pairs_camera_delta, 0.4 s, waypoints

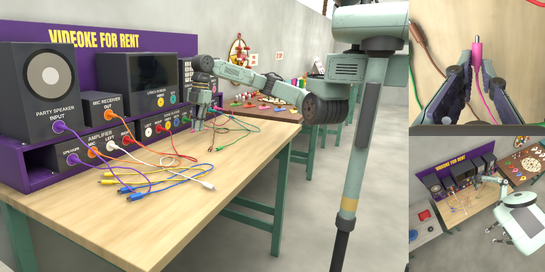R -32 -39 1105, -10 98 18, -80 -19 57, 13. Base. Camera 369, 1 -95 -31

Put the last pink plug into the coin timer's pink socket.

position x=+57 y=-125 z=+64 rotation rx=-0.2 ry=+14.8 rz=+4.5 grip=-13 | base forward=+0 left=+0 turn_left=+0.0
